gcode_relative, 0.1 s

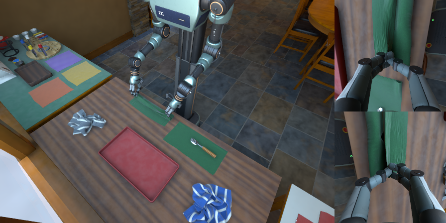R 351 -157 827, 36 21 -91, 93 -1 36, 0, tips 0 -5 143, 12 4 144, -12 6 145. L 351 153 829, 35 -24 -91, -93 2 -36, 0, tips 0 2 143, 12 0 143, -12 -6 145. Base. Camera 897 564 1724, -49 -38 -78, -61 79 0

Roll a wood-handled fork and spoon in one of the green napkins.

T1 G91 G1 X-3.4 Y-0.4 Z-0.2 A-0.3 B-1.2 C0.0 S0.0
T2 G91 G1 X-2.2 Y0.1 Z-0.6 A-0.1 B-1.3 C-0.3 S0.0
